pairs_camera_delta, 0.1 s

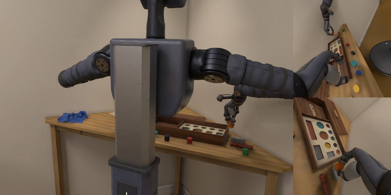R 437 128 1326, 16 95 25, -16 -23 96, 19, tips 15 30 124, 24 65 125, 6 62 125, -10 43 56, -22 42 51. L -24 25 1409, -1 97 24, -96 -8 26, 46, tips 15 -16 124, 23 -77 126, 6 -77 125, -10 -40 66, -21 -39 60. Base. Camera 550, 1 -97 -24

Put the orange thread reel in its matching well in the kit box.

R: position x=-3 y=-7 z=+24 rotation rx=+0.3 ry=-5.2 rz=-1.7 grip=-15 thumb thumb_x=+1 thumb_y=+14 thumb_z=-4 index index_x=-1 index_y=-8 index_z=-2 middle middle_x=+0 middle_y=-7 middle_z=-3 ring ring_x=+0 ring_y=+0 ring_z=+0 little little_x=+1 little_y=-1 little_z=+1 | L: position x=+0 y=+0 z=+0 grip=-1 thumb thumb_x=+0 thumb_y=+0 thumb_z=+0 index index_x=+0 index_y=+0 index_z=+0 middle middle_x=+0 middle_y=+0 middle_z=+0 ring ring_x=+0 ring_y=+0 ring_z=+0 little little_x=+0 little_y=+0 little_z=+0 | base forward=+0 left=+0 turn_left=+0.0
